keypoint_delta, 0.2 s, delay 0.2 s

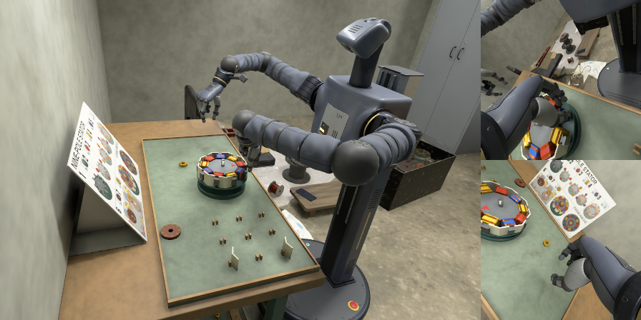R -84 453 1138, 0 100 -1, -73 0 -68, 20, tips 15 22 124, 15 72 126, 6 44 74, -10 40 66, -21 39 59. L 80 502 876, -2 100 6, -28 5 -96, 16, tips 15 -31 125, 24 -62 125, 6 -62 125, -10 -41 65, -21 -39 58. Base. Camera 628, 4 48 87, 100 -9 0

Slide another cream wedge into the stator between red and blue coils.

R500500501496500496503500502t500500500i500500500m500500500r500500500l501500500 L530514423521499488471500495t500500500i500500500m500500500r500501501l500500501 B500500500
